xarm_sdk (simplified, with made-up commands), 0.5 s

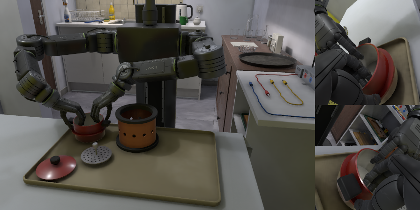R 439 -214 65, -4 6 -100, -51 86 7, 20, tips 13 23 104, 18 56 105, 3 55 105, -11 56 102, -23 57 91. L 388 -128 65, 4 -6 -100, -51 86 -7, 19, tips 13 -23 104, 18 -54 106, 3 -55 105, -10 -54 102, -23 -57 92. Base. Camera 1182 211 503, -90 -14 -41, -16 99 0
right.set_servo_cartesian([439.5, -214.4, 64.5, 176.0, -0.1, -149.5])
right.set_gripper_position(213)
right.move_thumb(12.5, 22.9, 104.4)
right.move_index(17.8, 56.0, 105.1)
right.move_middle(3.1, 55.4, 105.3)
right.move_ring(-10.6, 56.2, 101.9)
right.move_little(-23.0, 57.1, 91.4)
left.set_servo_cartesian([387.6, -128.4, 64.6, -176.0, 0.1, -149.1])
left.set_gripper_position(198)
left.move_thumb(12.6, -23.2, 104.4)
left.move_index(17.9, -54.3, 105.6)
left.move_middle(3.3, -54.8, 105.2)
left.move_ring(-10.3, -54.4, 102.5)
left.move_little(-23.1, -57.5, 92.0)
base.move(0.0, 0.0, 0.0)

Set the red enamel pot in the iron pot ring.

right.set_servo_cartesian([439.5, -214.4, 64.6, 176.0, -0.1, -149.5])
right.set_gripper_position(65)
right.move_thumb(12.6, 30.0, 104.4)
right.move_index(17.8, 48.7, 105.1)
right.move_middle(3.2, 46.2, 105.4)
right.move_ring(-10.6, 47.8, 101.9)
right.move_little(-23.1, 50.1, 91.4)
left.set_servo_cartesian([387.7, -128.4, 64.7, -176.0, 0.1, -149.1])
left.set_gripper_position(26)
left.move_thumb(12.7, -30.3, 104.4)
left.move_index(17.9, -42.4, 105.3)
left.move_middle(3.3, -45.6, 105.3)
left.move_ring(-10.4, -43.4, 102.6)
left.move_little(-23.1, -48.9, 92.0)
base.move(0.0, -0.1, 0.0)
